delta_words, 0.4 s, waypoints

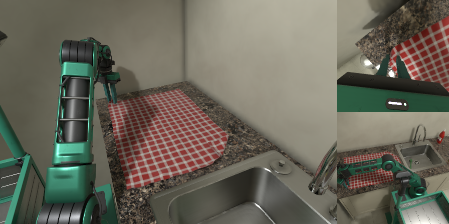R -343 509 1007, 0 100 1, 94 0 -34, 26. Camera 1444, -3 51 86, 100 5 0

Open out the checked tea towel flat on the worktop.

R left 23 up 6 away 8 tipaway 3 tipleft 9
